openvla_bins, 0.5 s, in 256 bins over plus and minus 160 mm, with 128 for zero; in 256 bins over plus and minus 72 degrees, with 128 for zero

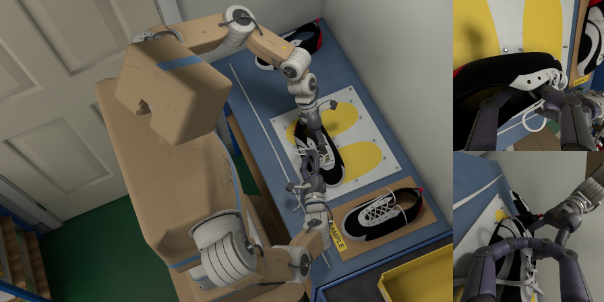R 256 1 1722, -5 -90 43, 29 -42 -86, 0, tips 0 -8 131, 0 4 132. L 292 -18 1747, 31 75 58, 25 52 -81, 20, tips 0 19 146, 0 -18 146. Base. Camera 1660, -12 -41 -90

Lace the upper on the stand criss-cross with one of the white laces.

128 128 128 128 128 128 0 128 128 128 128 128 128 128 128 128 128 128 128 15 128 122 128 128 135 128 128 128 128
